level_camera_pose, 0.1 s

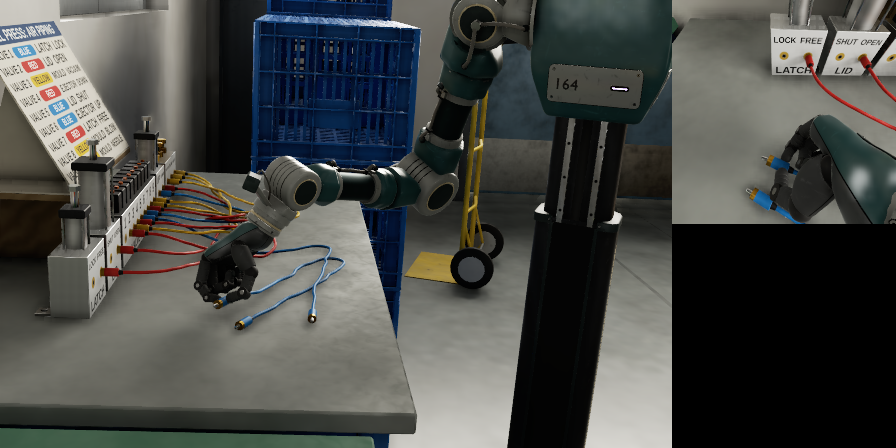R -152 470 1119, 3 86 -51, -92 22 32, 2, tips 18 33 107, 19 56 108, 7 43 67, -9 40 60, -21 40 54. Base. Camera 492, 1 28 96, 100 -5 0
R462617530503586449408522532002t500500500i500500500m500500500r500500500l500500500 B500500500

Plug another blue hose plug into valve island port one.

R462613530501584445408522532000t500500499i501494497m500500497r500501498l500501499
